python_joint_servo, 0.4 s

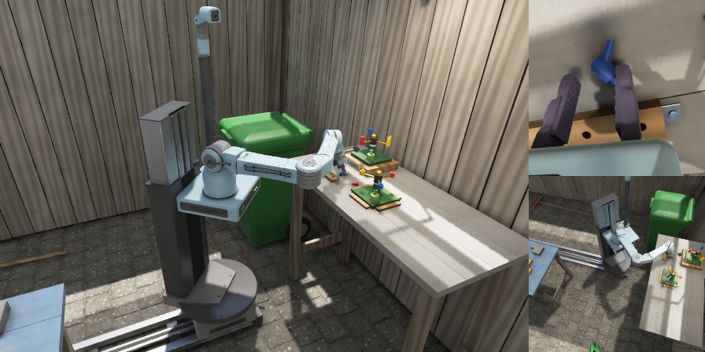R joints 12 90 94 100 100 -94 80, 575 325 39, 33 26 -91, 61 -79 0, 35. Torso joints 526. Base. Camera 656 -1247 832, -26 84 -48, 96 30 0
arm.servo_j([0.209, 1.572, 1.644, 1.753, 1.737, -1.635, 1.400])
arm.gripper.move(0.035)
torso.move(0.526)
base.move(0.000, 0.000, 0.000)

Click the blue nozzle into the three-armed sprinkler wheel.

arm.servo_j([0.202, 1.577, 1.661, 1.724, 1.777, -1.652, 1.315])
arm.gripper.move(0.039)
